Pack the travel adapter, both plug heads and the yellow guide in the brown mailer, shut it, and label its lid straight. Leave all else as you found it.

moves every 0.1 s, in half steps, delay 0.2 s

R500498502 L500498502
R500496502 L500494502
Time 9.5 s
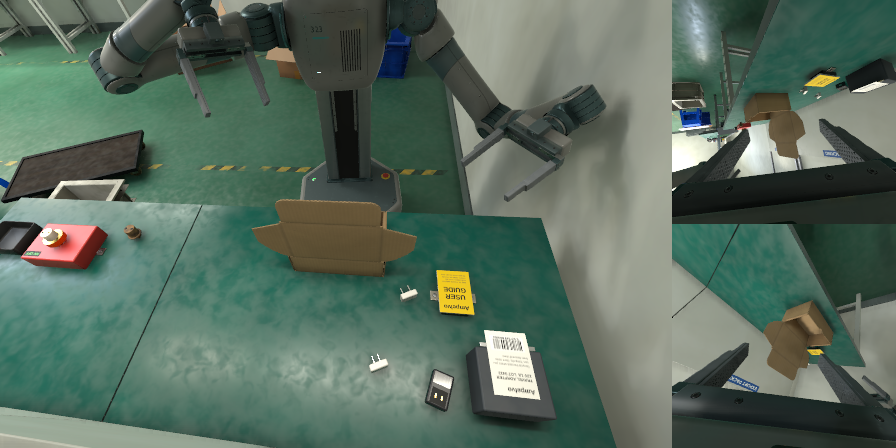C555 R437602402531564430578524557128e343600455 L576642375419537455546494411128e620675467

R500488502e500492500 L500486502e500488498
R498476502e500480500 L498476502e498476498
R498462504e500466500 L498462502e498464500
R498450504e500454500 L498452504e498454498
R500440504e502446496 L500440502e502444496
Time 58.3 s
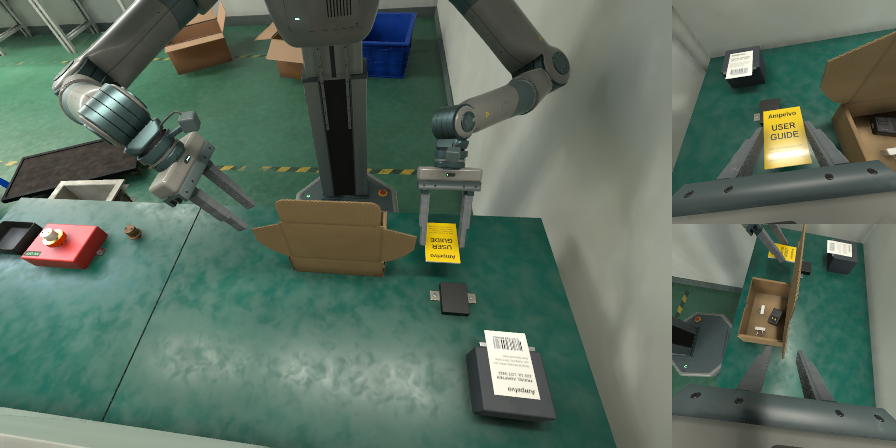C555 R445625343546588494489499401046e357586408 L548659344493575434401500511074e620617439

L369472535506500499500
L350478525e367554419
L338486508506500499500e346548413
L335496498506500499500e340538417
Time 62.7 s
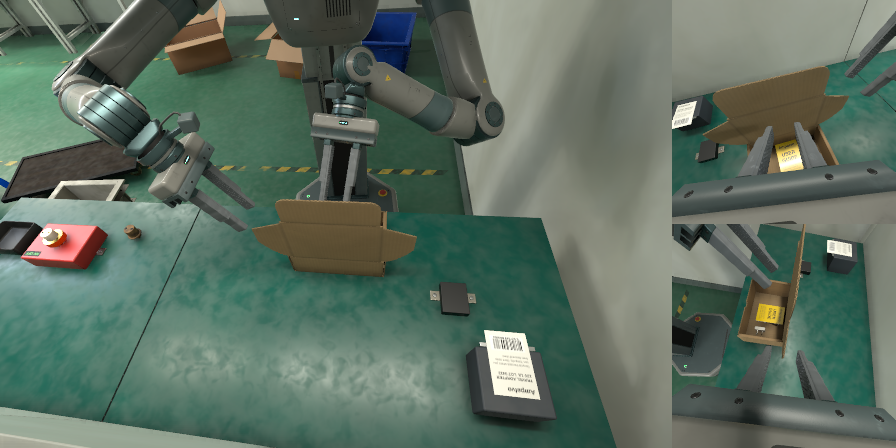C555 R445626343546588494489499401046e357586408 L489625351477567429404497528039e576624407

L497406466483518508500
L494434448482516506492
L492466426482516506500e536480501
L489492415480516506495e537494513
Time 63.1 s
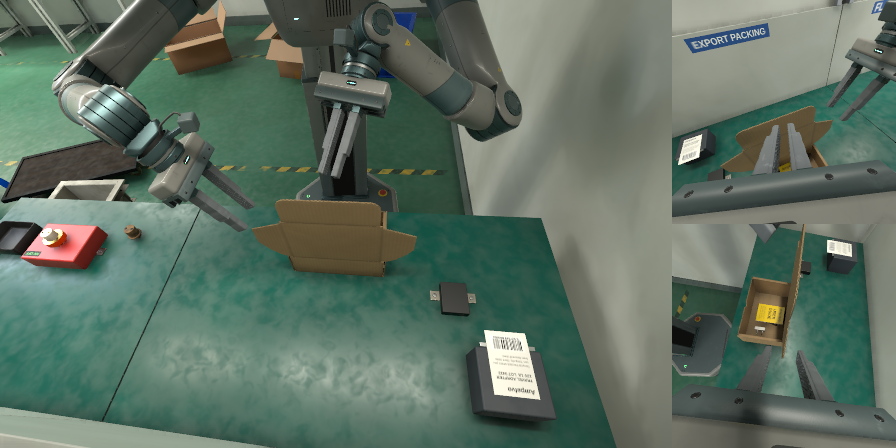C555 R445626343546588494489499401046e357586408 L489604348465556425409498541015e581615402

L491508420482514506500
L493512440486512505500
L497510466
hold
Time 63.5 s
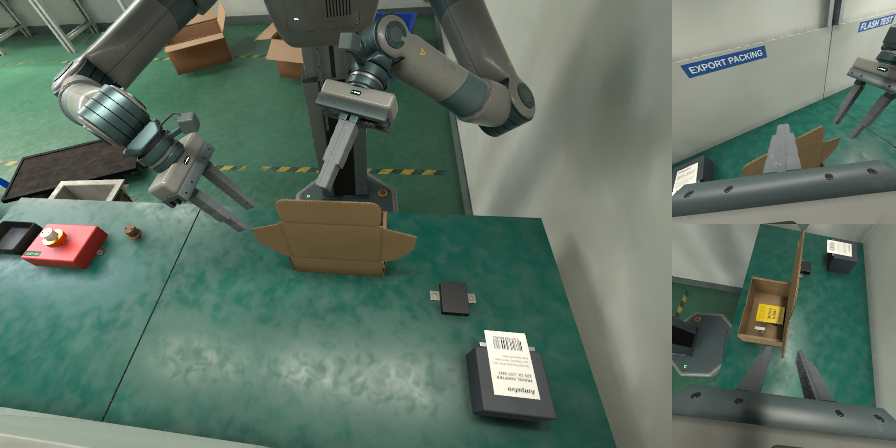C555 R445626343546588494489499401046e357586408 L487600335457547423413500549000e586613403

hold
hold
hold
hold
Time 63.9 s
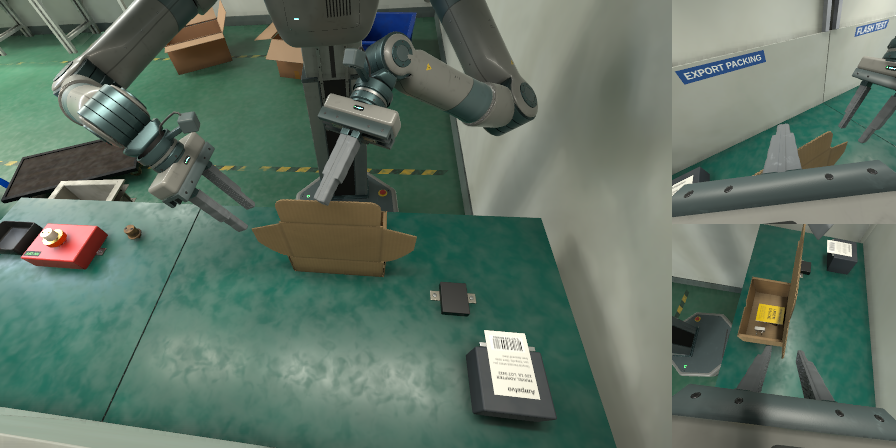C555 R445626343546588494489499401046e357586408 L486602330454544423414500552000e588614404

L503528508
L503552516498500502500
L505550532492500505500
L508528547485500509500
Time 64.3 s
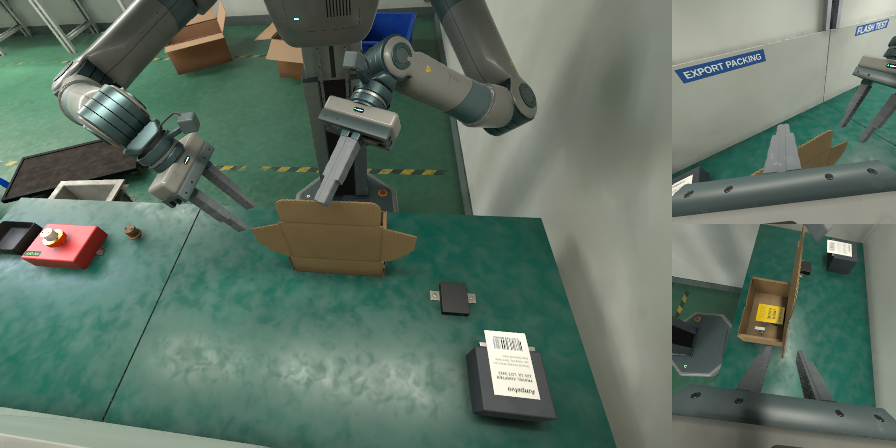C555 R445626343546588494489499401046e357586408 L486604331454544423414500552000e588614405

L509510559479500512500
L509514561479500514500
L509522559479500514500
L509530553481500512500
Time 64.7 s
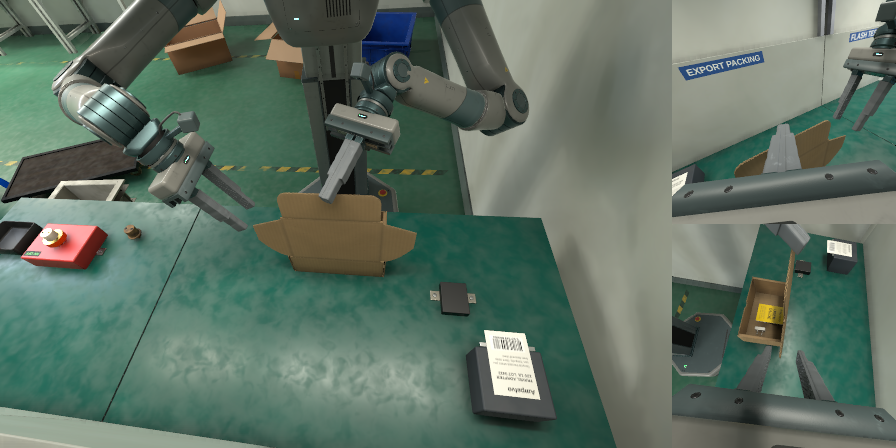C555 R445625343546588494489499401046e357586408 L487608338451534420414500552000e591623415

L510540549481500512500
L510550543483500509500e516550599
L509558535483500509500e511548601
L508554527481500512500e502546600
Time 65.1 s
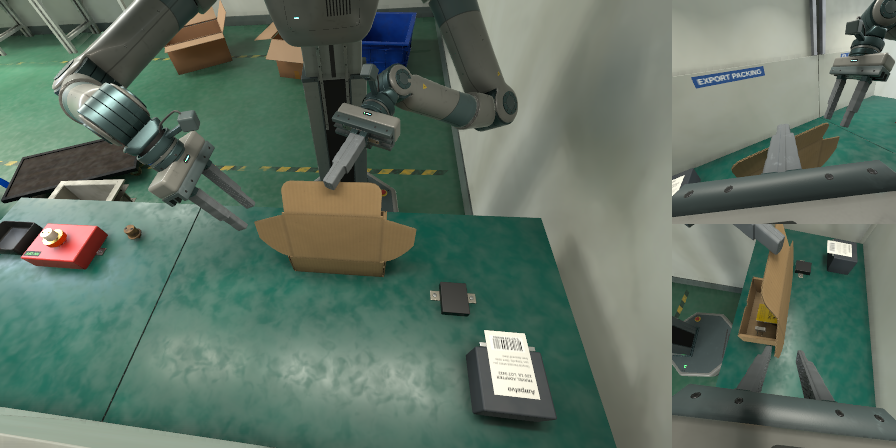C555 R445625343546588494489499401046e357586408 L488611348449518416415500552000e594634430

L508550523483500509500
L508548517485498509500
L513544509487498507500
L516542501489498507500
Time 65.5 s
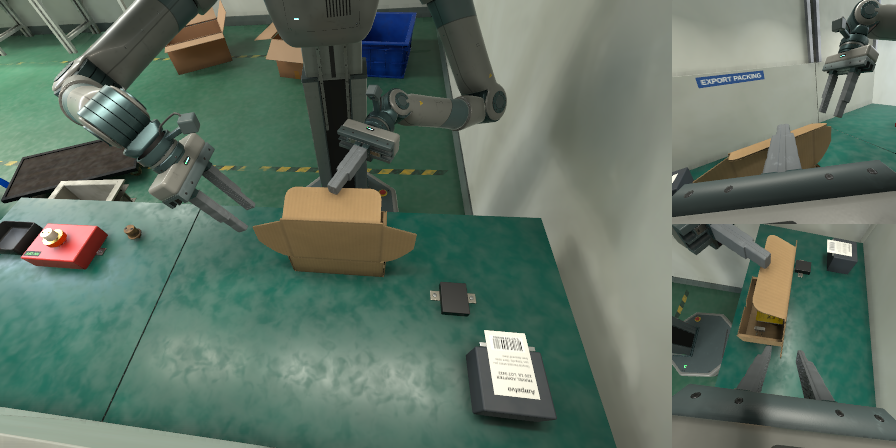C555 R445626343546588494489499401046e357586408 L489620353448506415415500552000e595642448

L516538495
L511534493496500502500
L506524496
L504510498502500498500
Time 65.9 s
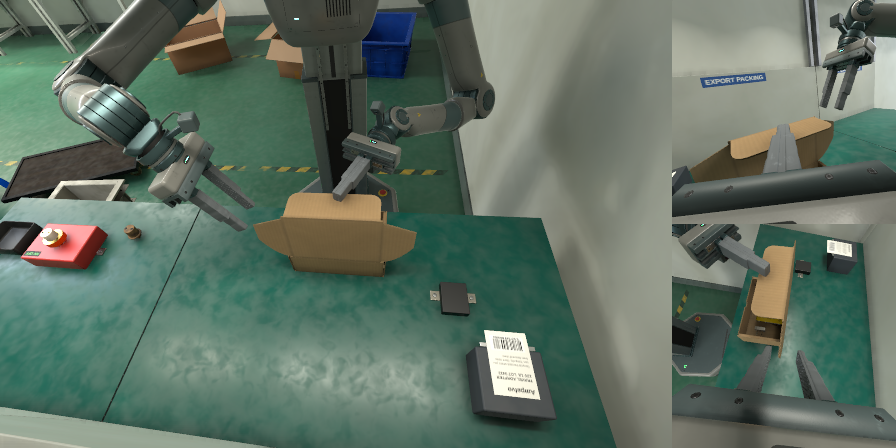C555 R445626343546588494489499401046e357586408 L491626353448499415415500552000e592647460

L498478502511498493500
L497446510523498486500
L500412520525500486500
L502394526521504484510
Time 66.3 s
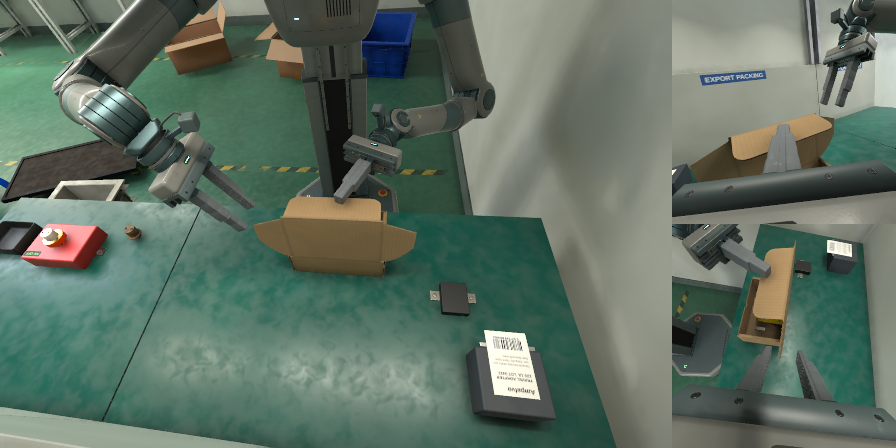C555 R445626343546588494489499401046e357586408 L491626353448501414414500552000e593647460

L493382517516514481507e521424366
L480374502514526475512e503412351
L473378484515536469500e491402344
L474386474517540464500e477398351
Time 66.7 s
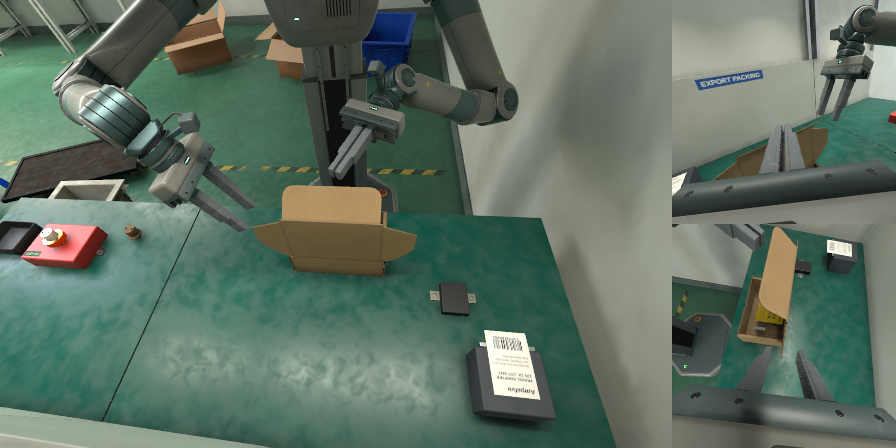C555 R445626343546588494489499401046e357586408 L491608355446517417416502555004e598636440

L483400467517540466506e485388367
L501414464515538469500e507376391
L523438462514536471507e534378423
L545466460514532473500
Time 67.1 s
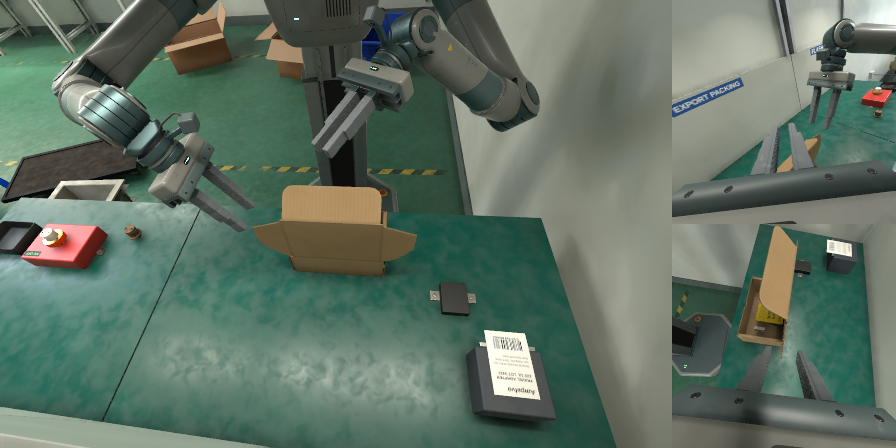C555 R445626343546588494489499401046e357586408 L487590350435536433432511572018e595620415

L565506458516534473507
L589544456517540468500
L605578459519544462506
L611600464519548460500
